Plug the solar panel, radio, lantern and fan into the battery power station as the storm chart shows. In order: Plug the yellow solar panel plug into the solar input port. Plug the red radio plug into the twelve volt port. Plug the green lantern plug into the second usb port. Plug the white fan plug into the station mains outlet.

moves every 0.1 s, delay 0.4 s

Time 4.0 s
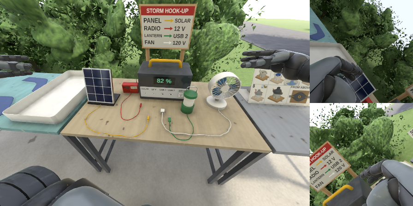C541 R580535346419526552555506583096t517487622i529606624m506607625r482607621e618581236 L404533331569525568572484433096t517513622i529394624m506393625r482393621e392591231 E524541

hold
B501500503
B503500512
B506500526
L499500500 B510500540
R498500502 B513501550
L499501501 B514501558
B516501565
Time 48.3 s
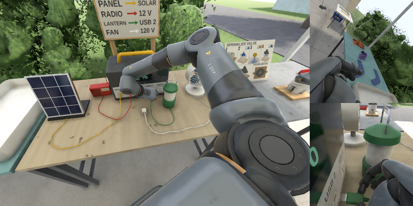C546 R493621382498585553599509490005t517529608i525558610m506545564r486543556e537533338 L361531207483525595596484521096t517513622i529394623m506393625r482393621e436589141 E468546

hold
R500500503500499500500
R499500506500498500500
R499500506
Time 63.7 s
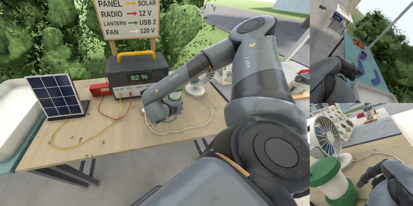C546 R519611355489561578599515502032t517513624i527580625m506544575r487540566e562525332 L362531207483525595596484521096t517513622i529394623m506393625r482393621e436589141 E468546

R457511489494503497500t500501500i500499500m500500501r500500499e452506493
R468508492494502497500t500503500i500497500m500499500e469510495
R483505495t500498501i500504501m500500501r500500501
hold
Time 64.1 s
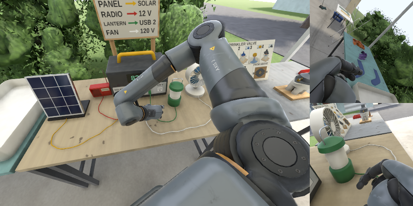C546 R496615349496570572599510496029t517515624i526576625m506544574r487540567e534529336 L361531207483525595596484522096t517513622i529394623m506393625r482393621e436590141 E468546

Rt500499500
hold
R500501502
R503505511500498500500
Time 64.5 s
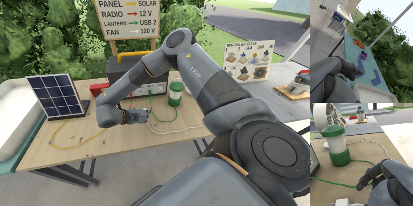C546 R483619345502575566600504491023t517518624i526572625m506544575r487540566e519533334 L362531207483525595596484521096t517513622i529394623m506393625r482393621e437590141 E468546

R505510519500495500500
R505513519500494500500
R504514514500496500500
R502513509500498500500
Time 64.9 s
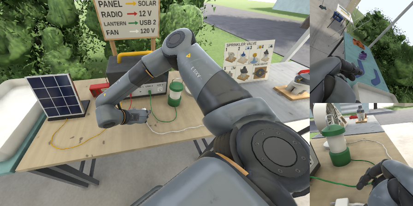C546 R482619345502575566600505492025t517517624i526575625m506544575r487540567e519533334 L362531207483525595596484521096t517513622i529394623m506393625r482393621e436590141 E468546

R500511505
R500510502
R500510501
R500507501
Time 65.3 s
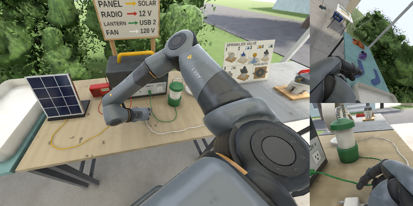C546 R484625353498575566600505498025t517517624i526575625m506544575r487540567e521534335 L361531207483525595596484521096t517513622i529394623m506393625r482393621e436590141 E468546

hold
hold
hold
Rt500506500i499495500
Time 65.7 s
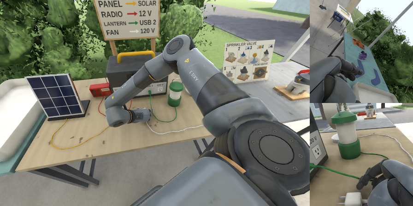C546 R484630354497575566600505499025t517517624i526575625m506544575r487540567e520537335 L361531207483525595596484521096t517513622i529394623m506393625r482393621e436590141 E468546

hold
Ri499494500
Rt500504500i499494500
Rt500504500i499494500
Rt500504500i499494500
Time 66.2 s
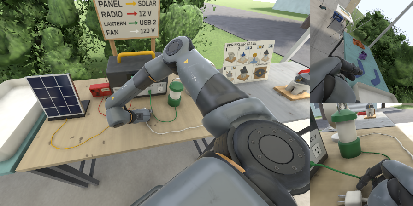C546 R484630354497575566600505499024t517518624i526574625m506544575r487540567e520538335 L361531207483525595596484521096t517513622i529394623m506393625r482393621e436590141 E468546

Rt500504500i499494500
Rt500503499i499495498
Rt501512497i499488496m500500497r500500498
Rt502520494i498481492r500500497
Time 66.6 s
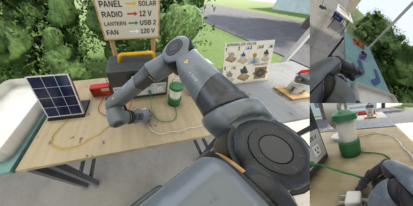C546 R484630354497575566600505499014t517524624i525566625m506544575r487540567e520538335 L361531207483525595596484521096t517513622i529394623m506393625r482393621e436590141 E468546

R500492500t503523493i499480492m500500497
R500479500t503523493i498479491m500500497r500500497
R500468500500501501500m500500497r500500497
R501463501500503501500t505522494m500500497
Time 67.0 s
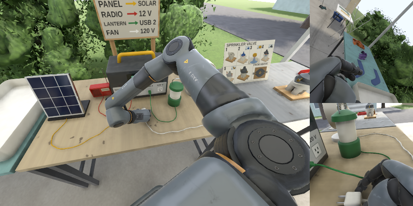C546 R484630354497575566600505499011t516525624i525563625m506544574r487540566e520538335 L361531207483525595596484521096t517513622i529394623m506393625r482393621e436590141 E468546

R508467507499504501500t506522494m500500497r500500497
R520476519499504502500
R531487528500504502500t507522493m500500497r500501497
R538496534500504501500
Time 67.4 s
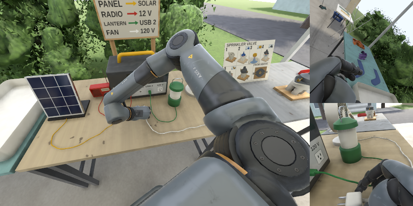C546 R484622354497575566600505499009t514527623i525562624m506544570r487540562e523532335 L361531207483525595596484521096t517513622i529394623m506393625r482393621e437590141 E468546

R539502536500504501500m500500497r500501498
R538508535500505502500
R532513529500505502500
R524518521500504501500m500501499r500501499
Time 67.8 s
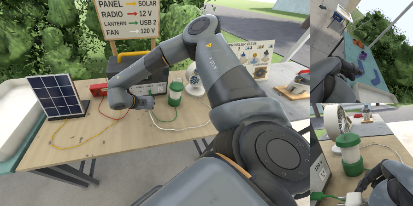C546 R492611361499576565599508493009t514527623i525562624m506544567r487540559e535525335 L361531207483525595596484521096t517513622i529394623m506393625r482393621e437590141 E468546

R514516513500503501500
R505508505
hold
hold
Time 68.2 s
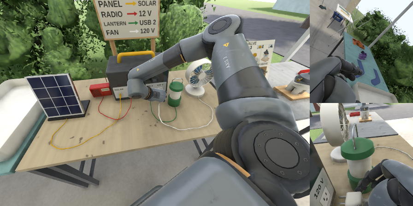C546 R508614376501576565598510486009t515527623i525562624m506544564r487541557e548526336 L361531207483525595596484521096t517513622i529394623m506393625r482393621e436590141 E468546

hold
hold
R500500504500498501500
R500500507500496501500t507522493r500501500
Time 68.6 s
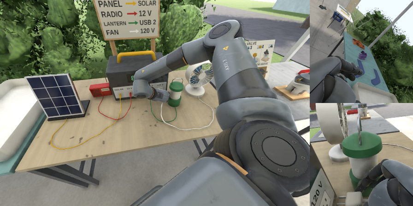C546 R512619379502576565598511483010t515527623i525562624m506545564r486542557e549528336 L361531207483525595596484521096t517513622i529394623m506393625r482393621e436590141 E468546

R501500507500496501500
R501500506500496502500
R500500504
Re498497499
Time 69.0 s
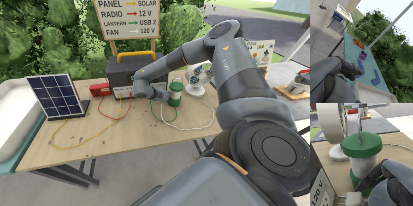C546 R511619380501576565598512485010t515527623i525562624m506545564r486542557e550528336 L362531207483525595596484521096t517513622i529394623m506393625r482393621e436590141 E468546

hold
R500499500
hold
R500500501499499499500
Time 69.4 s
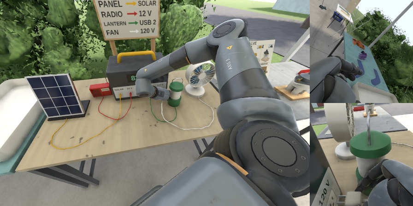C546 R511619383496576565599514490010t516527623i525562624m506545564r486543557e552528336 L361531207483525595596484521096t517513622i529394623m506393625r482393621e436590141 E468546

R500500503499496496500
R499500505500495495500
R499499506500497497500
R499500506
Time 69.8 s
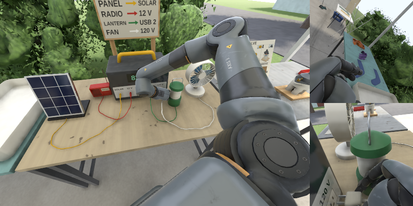C546 R511618383496576565599514490010t516527623i525562624m506545564r486543557e551527335 L361531207483525595596484521096t517513622i529394623m506393625r482393621e436589141 E468546

R499500505
R500500504
R500500503
hold
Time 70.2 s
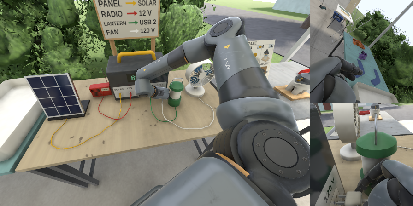C546 R511618385497577564600508495010t516527623i525562624m506545564r486543557e550527336 L362531207483525595596484521096t517513622i529394623m506393625r482393621e436589141 E468546

hold
R499501505
R499501508
R498500508
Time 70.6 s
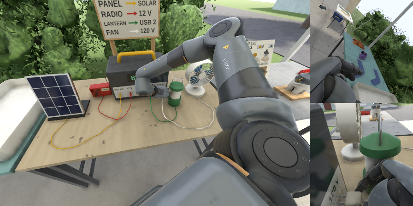C546 R511618386497577564600508495010t516527623i525562624m506545564r486543557e549527336 L361531207483525595596484521096t517513622i529394623m506393625r482393621e436589141 E468546

R498500508
R498500508
R498500508
R498500510
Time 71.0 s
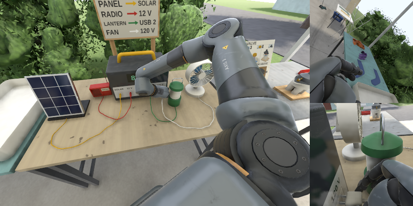C546 R510618388497577564600508495010t516527623i525562624m506545564r486543557e549528336 L361531207483525595596484521096t517513622i529394623m506393625r482393621e436589142 E468546

R497501511
R497501511
R498501512
R498501513t509520494
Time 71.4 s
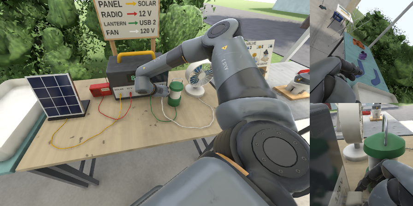C546 R510618389497577564599508495009t515528623i525563624m506545564r486543557e548528337 L361531207483525595596484521096t517513622i529394623m506393625r482393621e436590142 E468546

R498501513
R498501512t504520494
R498501513
R498501512
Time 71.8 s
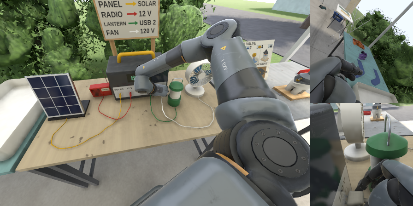C546 R509618391497577564599508495009t514529623i525563625m506545564r486543557e548528337 L361531207483525595596484521096t517513622i529394623m506393625r482393621e436590142 E468546

hold
Rt509519495
hold
hold
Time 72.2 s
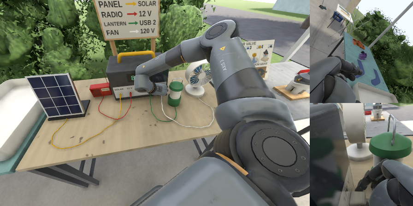C546 R509618392497577564599508494008t511529622i525563625m506545564r486543557e547529337 L361531207483525595596484521096t517513622i529394623m506393625r482393621e436590142 E468546

R499501505
R500501502
R501501500
R501500498
R501500498t509520494i498478491
hold
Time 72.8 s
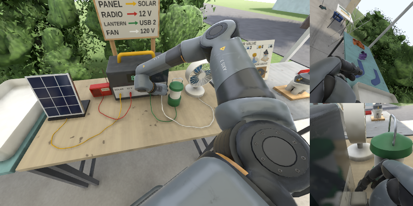C546 R509618392497577564599509494008t511529622i525563625m506545564r486543557e547529337 L361531207483525595596484521096t517513622i529394623m506393625r482393621e436589142 E468546

hold
Rt504511498i499489497
Rt499500500i500500501
Rt500499500i500501500
Rt500499500i500501500
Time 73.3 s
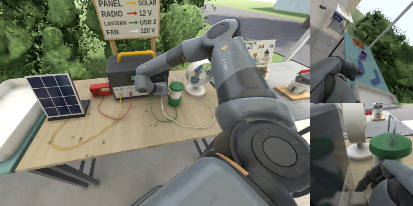C546 R510618391497577564600509495009t513528623i525563625m506545564r486543557e548528336 L361531207483525595596484521096t517513622i529394623m506393625r482393621e436589141 E468546

Rt500499500i500502499
Rt500498500i500503500
Rt502494500i501507500m500499504r500498504
Rt504493500m500500506r500497506
Rt504496500m500500506r500498507
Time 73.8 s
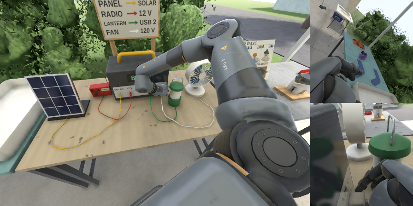C546 R510618391497577564600508495012t512526623i525565625m506545564r486543557e548528336 L361531207483525595596484521096t517513622i529394623m506393625r482393621e436589141 E468546

Rm500500506r500499505
R501497493t501498501i500503500m500499505r500500504
R504493481i500503500m500499504
R504489469r500500502
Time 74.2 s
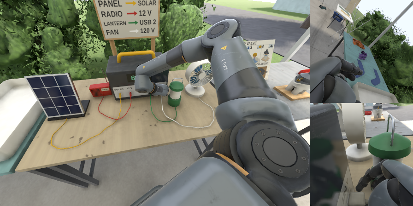C546 R510618391497577564600508495021t515520623i526571625m506545568r487541561e548528336 L361531207483525595596484521096t517513622i529394623m506393625r482393621e436589141 E468546

R503487458
R506485453i500501500m500500501
R514485454e516485491
R523487458t500496500i500504500e523487489
